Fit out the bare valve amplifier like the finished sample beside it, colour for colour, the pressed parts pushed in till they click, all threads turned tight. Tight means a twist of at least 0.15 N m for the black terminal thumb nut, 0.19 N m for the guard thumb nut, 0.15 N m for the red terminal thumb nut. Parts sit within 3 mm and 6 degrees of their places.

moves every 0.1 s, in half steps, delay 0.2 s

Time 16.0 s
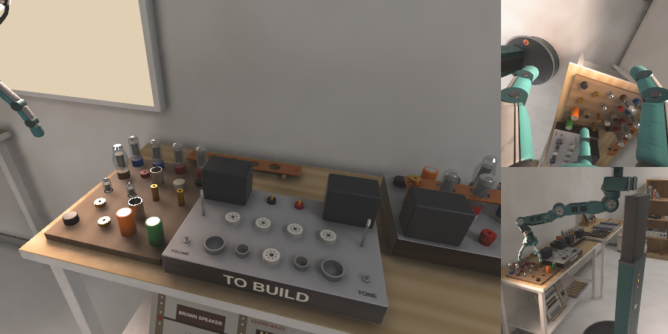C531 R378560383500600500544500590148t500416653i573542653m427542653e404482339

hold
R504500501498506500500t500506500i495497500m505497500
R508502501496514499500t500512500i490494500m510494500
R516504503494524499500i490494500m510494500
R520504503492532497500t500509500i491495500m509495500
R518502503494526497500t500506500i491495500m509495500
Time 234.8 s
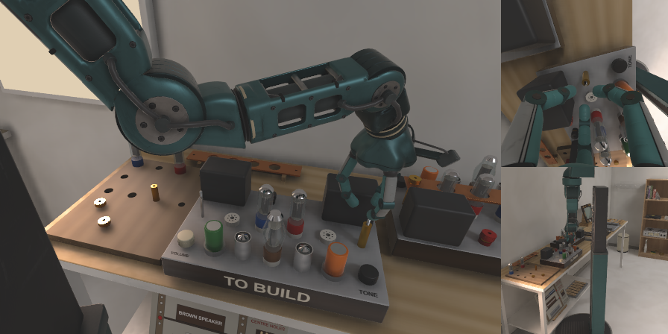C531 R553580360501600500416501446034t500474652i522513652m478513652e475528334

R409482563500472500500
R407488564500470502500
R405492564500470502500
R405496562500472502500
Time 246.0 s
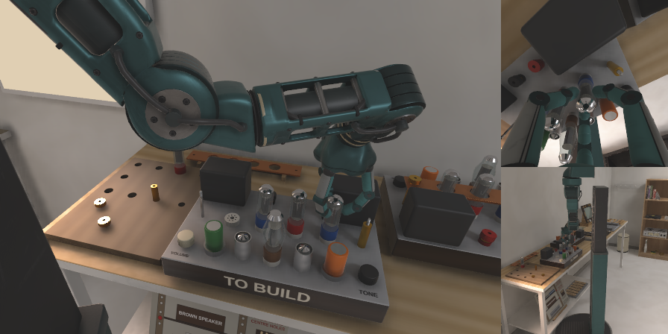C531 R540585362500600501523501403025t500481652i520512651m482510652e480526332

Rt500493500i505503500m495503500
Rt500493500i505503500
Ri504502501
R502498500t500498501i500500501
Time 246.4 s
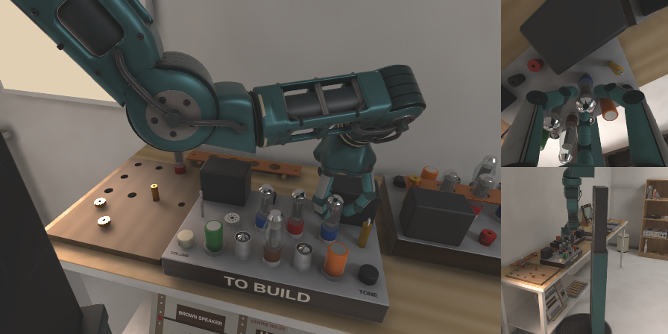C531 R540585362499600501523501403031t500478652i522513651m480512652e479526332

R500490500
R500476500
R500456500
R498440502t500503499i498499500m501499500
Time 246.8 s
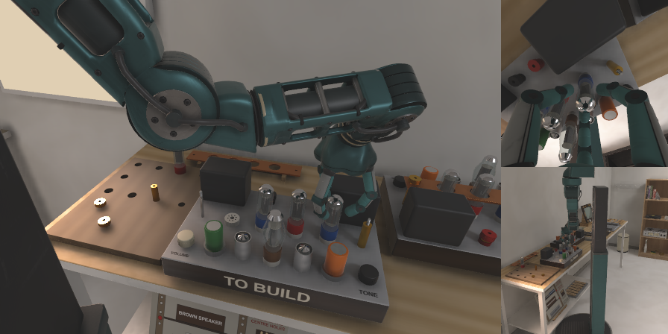C531 R540585362499600501523501403039t500472653i525515652m476514652e479526332

R483440507t500505499i496498500m503498500
R463452516t500505500
R437470526i496498500m503498500
R415486535t500502500i496498499m503498499
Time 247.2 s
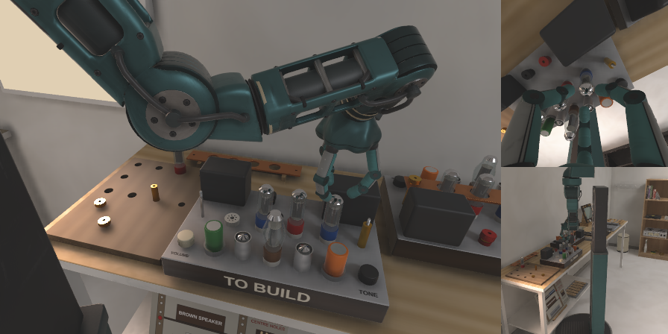C531 R539573363500600501522501403036t500475652i523514652m477513652e479526332

R402498541t500509496i487493494m512493495
R398506545t500502499i498499499m502499499
R398510545t500498501i502501502m499501502
R398512543i506503503m495503503
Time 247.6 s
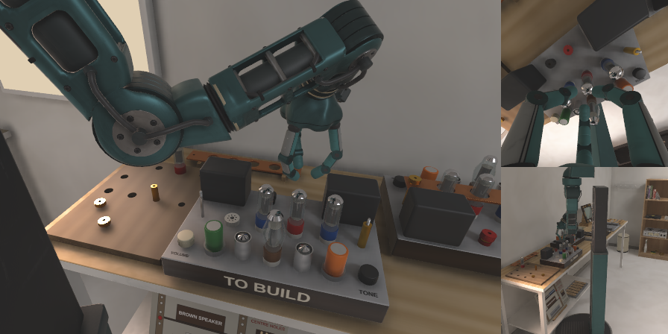C531 R522569370500600501522501403024t500480652i518510651m482510651e466532334

R398512543
R398512545
R398512545
R398514543
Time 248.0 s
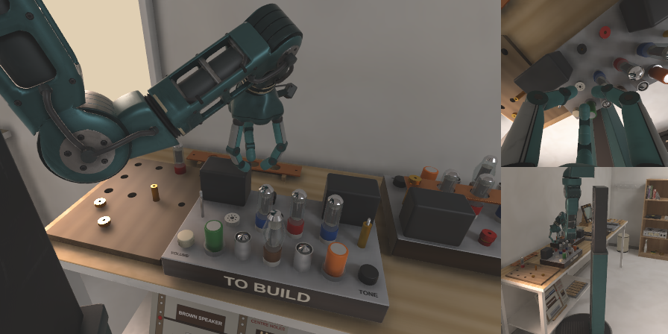C531 R500571379500600500522500403027t500478652i519511652m481511652e450538333

R398516543
R398518543
R400524543
R404532544
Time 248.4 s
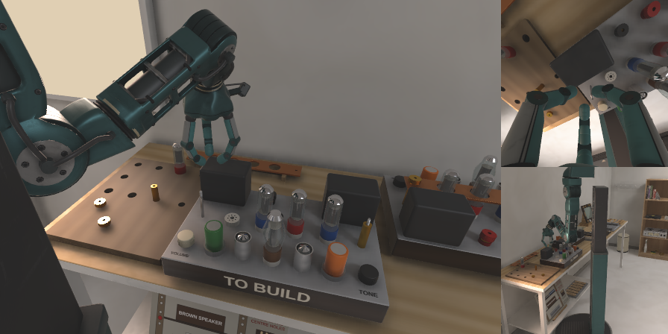C531 R478574389500600500522500403027t500478653i519511652m481511652e438540329

R408542542
R413550539
R426554535
R441554527500500500500
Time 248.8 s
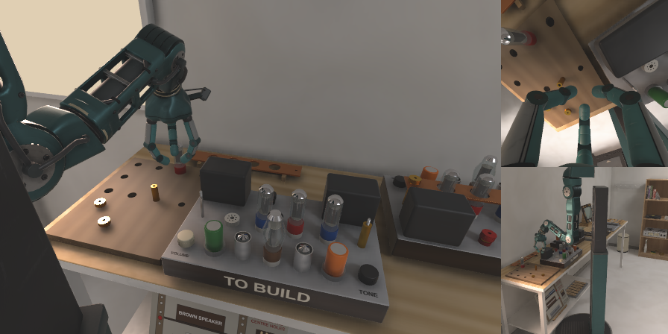C531 R457581399500600500522500403027t500478653i519511652m481511652e433540324

R460548520
R476542512
R487532506
R495520503
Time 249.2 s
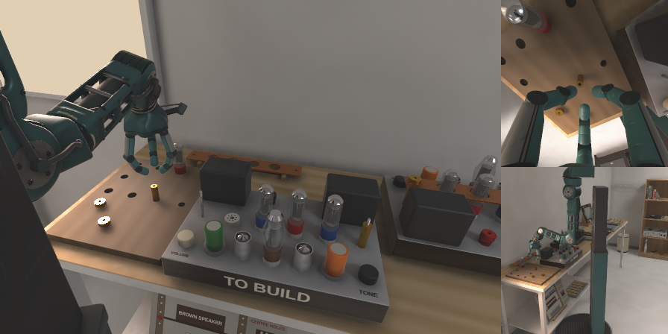C531 R444592405500600500522499403027t500478653i519511652m481511652e433540324

hold
R500502500
hold
hold
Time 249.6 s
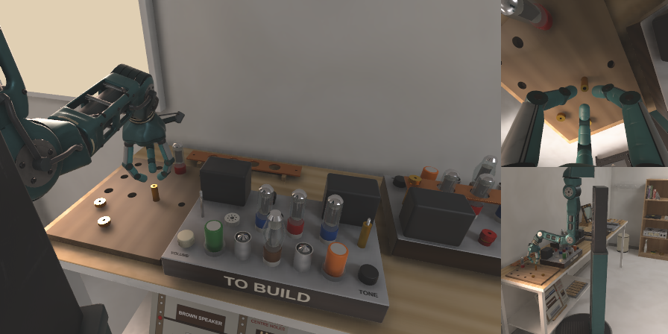C531 R443597406500600500522500403027t500478653i519511652m481511652e433540324

R498512498
R498526498
R498540500
R500546500t500503500i498499500m502499500
R500538500t500505500i496498500m504498500
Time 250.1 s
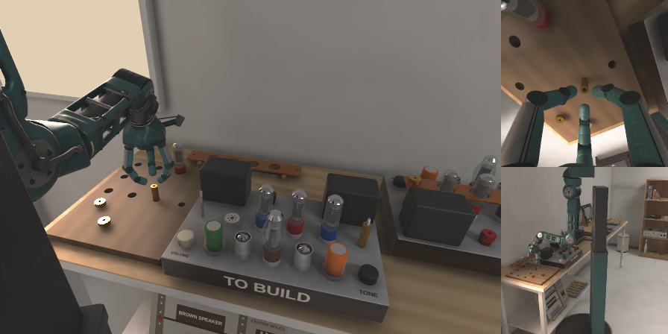C531 R442600406500600500523500403027t500478653i519511652m481511652e433540324

R500524500t500505500
R500512500t500505500i496498500m504498500
R500504500t500505500i496498500m504498500
Rt500505500i496498500m504498500
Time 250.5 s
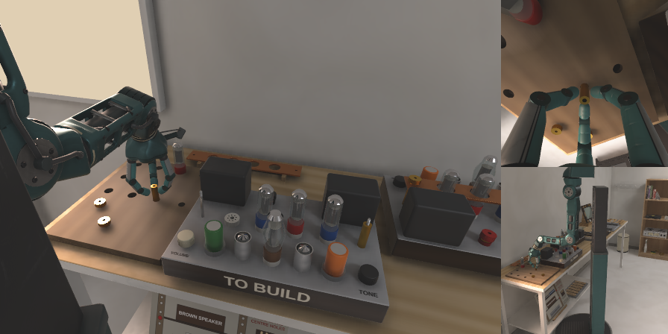C531 R442608406500600500523500403021t500482653i517510652m484509652e433540325

Rt500505500i496498500m504498500
Rt500500499i501500500m504497500
Rt500504498i496498498m503498498
Rt500508496i491495495m508495495
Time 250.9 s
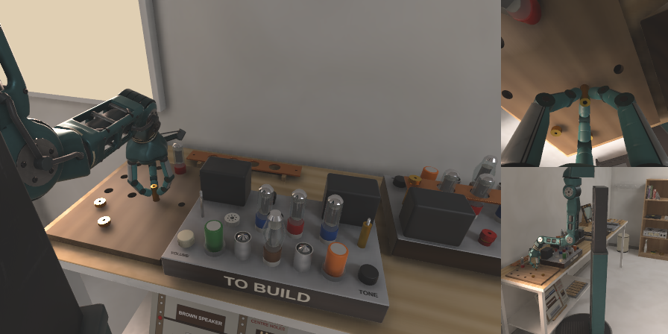C531 R442608406500600500523500403013t500486653i514508653m487508653e433540325

Rt500509496i489494494m509495494
R500498500
R500488500
R500476500
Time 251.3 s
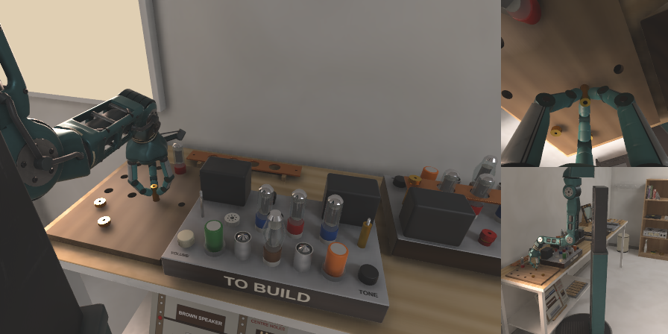C531 R442608406500600500523500403011t500487652i513508652m488507652e433540325

R505456495500498500500
R516436486500496500500
R537426469500492500500t500509496i489494495m510494495
R554426454500488500500t500510495i488493494m511494494
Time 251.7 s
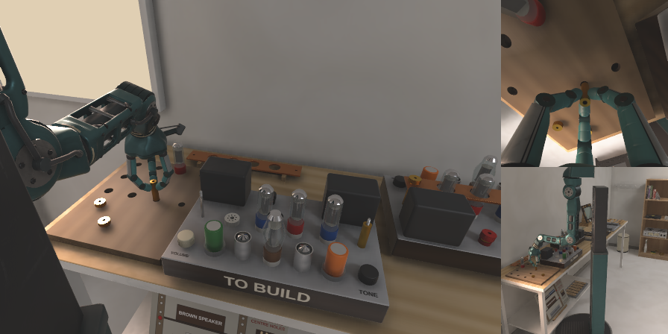C531 R443603405500600500523500403011t500487652i513507652m488507652e433540324

R565430446498486500500t500511495i487492493m513493493
R572434443498484500500
R574438441498484500500
R572442441498484500500
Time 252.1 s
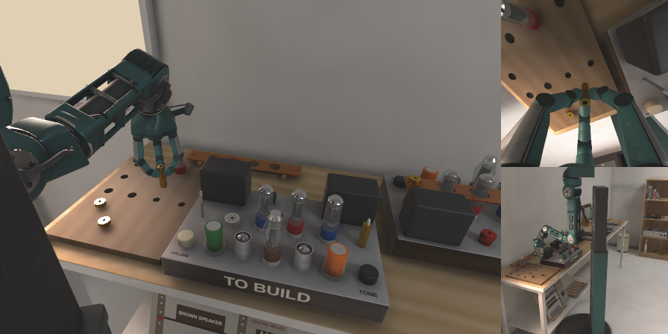C531 R453587397500600501531501405010t500487652i513507652m488507652e431540320

R567450446498484500500
R560462453498486500500
R551482461498490500500
R537502469498492500500
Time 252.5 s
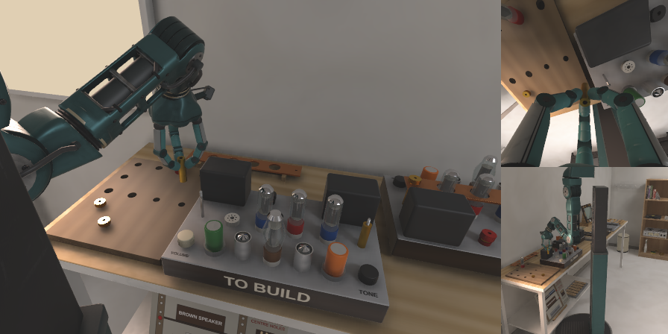C531 R468575384500600501542501409010t500487652i513507652m488507652e432540323

R521512483
R507514495
R500510500
hold
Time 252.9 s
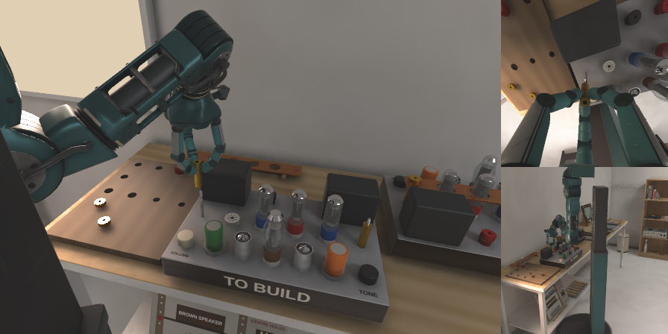C531 R476574377500600500547500412010t500487652i513507652m488507652e435540325

hold
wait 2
R502502500502500498500
R502504500
R502504500504500501500
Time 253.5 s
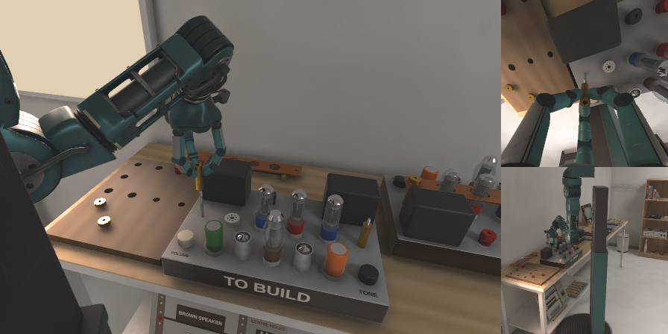C531 R476575377500600500547500412010t500487653i513507652m488507652e434540325

R502504500504500501500
R502508500
R500510500
R500510500
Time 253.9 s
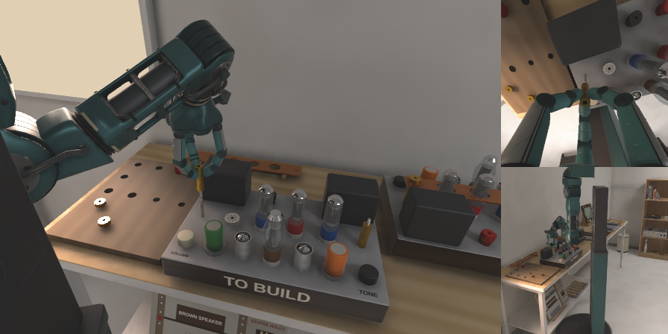C531 R476576377500600502547502412010t500487653i513507652m488507652e434540324

R500512500
R500520500
R500528500
R500532500
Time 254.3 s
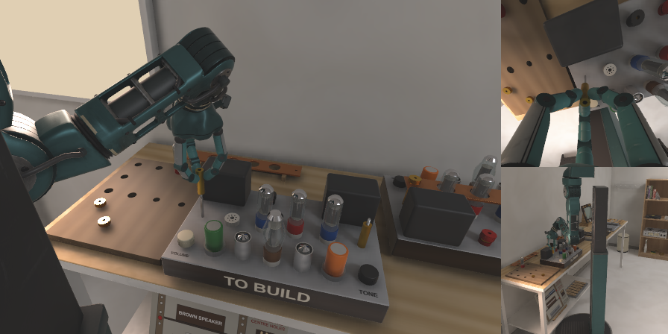C531 R476579377500600502547502412010t500487653i513507652m488507652e433540324

R500532500
R500532500
R500530500
R500530500t500509495i489493494m510494494
